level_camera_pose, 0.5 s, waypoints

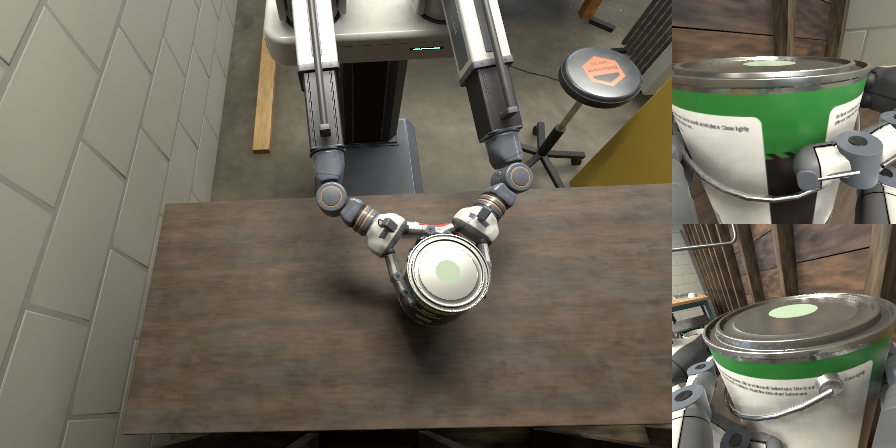R 162 723 243, 82 13 -55, -56 9 -82, 126, tips 0 -65 148, 12 89 139, -12 90 138. L 183 745 245, -65 13 -75, -75 5 66, 126, tips 0 67 148, 12 -88 139, -12 -86 141. Camera 885, -4 91 42, 100 5 0
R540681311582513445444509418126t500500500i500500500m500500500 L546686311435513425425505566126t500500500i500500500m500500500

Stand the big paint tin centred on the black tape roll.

R543681311584512447446508416122t500511502i500481509m500481509 L543687311434512426427508567121t500488503i500518509m500517508
